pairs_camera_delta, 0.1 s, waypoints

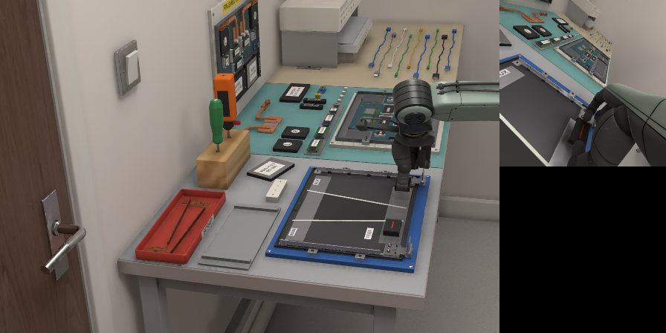R 333 36 1634, 4 91 42, 29 -41 86, 25, tips 22 25 130, 24 85 131, 8 54 76, -13 52 67. Base. Camera 753, -5 -91 -42

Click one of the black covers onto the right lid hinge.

position x=+16 y=-12 z=+26 rotation rx=+0.2 ry=+0.0 rz=+0.0 grip=-15 thumb thumb_x=+2 thumb_y=+27 thumb_z=-11 index index_x=+3 index_y=-25 index_z=-12 middle middle_x=+0 middle_y=+0 middle_z=+0 ring ring_x=+0 ring_y=+0 ring_z=+0 | base forward=+0 left=+0 turn_left=+0.0
